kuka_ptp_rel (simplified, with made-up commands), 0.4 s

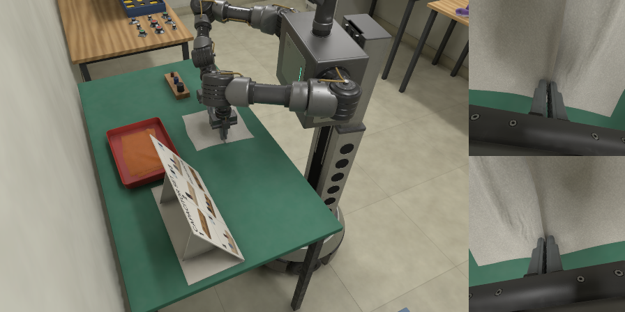R joints 93 37 -123 122 -62 -13 72, 407 -263 13, 0 0 -100, 99 16 0, 3. L joints 91 -16 -116 95 -64 -2 119, 378 -75 13, 0 0 -100, -99 -15 -1, 5. Torso joints 704. Base. Camera 555 1035 1032, -14 -69 -71, -98 20 0

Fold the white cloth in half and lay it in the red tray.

R: PTP_REL {A1 3.44, A2 0.95, A3 1.25, A4 3.27, A5 -1.99, A6 2.36, A7 2.83}
R: GRIP(5.5)
L: PTP_REL {A1 3.09, A2 0.70, A3 3.07, A4 3.14, A5 -2.08, A6 1.69, A7 2.25}
L: GRIP(0.0)
